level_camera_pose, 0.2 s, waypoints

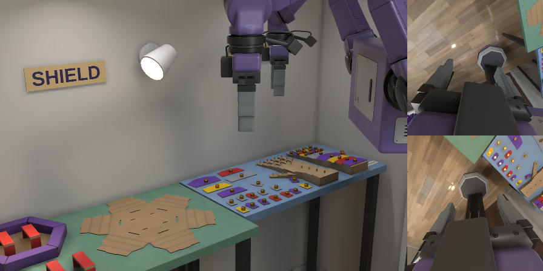R 204 253 1318, 0 100 0, 7 0 100, 94. L 76 221 865, 0 100 0, 7 0 100, 94. Base. Camera 687, 0 28 96, 100 2 0
R551563580500600500507500600094 L519555466500600500507500600094 B500500500

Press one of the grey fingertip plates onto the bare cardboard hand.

B530498433
